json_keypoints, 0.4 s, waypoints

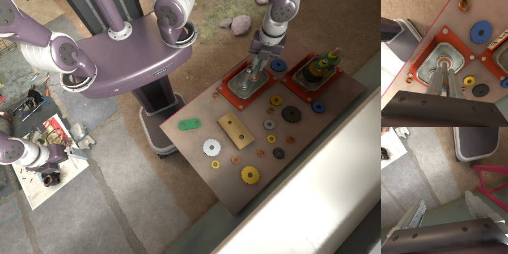R 284 -362 861, 0 0 -100, 0 100 0, 94. L 267 405 918, 1 0 -100, 70 72 0, 15. Base. Camera 567 42 1453, -34 7 -94, 42 91 -8
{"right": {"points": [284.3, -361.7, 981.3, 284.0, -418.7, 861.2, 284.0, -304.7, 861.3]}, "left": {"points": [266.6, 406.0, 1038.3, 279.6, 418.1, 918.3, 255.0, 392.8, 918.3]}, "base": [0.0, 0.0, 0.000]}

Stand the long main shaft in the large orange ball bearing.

{"right": {"points": [284.2, -361.9, 981.2, 284.0, -418.8, 861.1, 284.0, -304.8, 861.3]}, "left": {"points": [266.1, 405.7, 1036.9, 283.9, 424.0, 917.0, 248.8, 388.0, 916.9]}, "base": [0.0, -0.1, 0.000]}
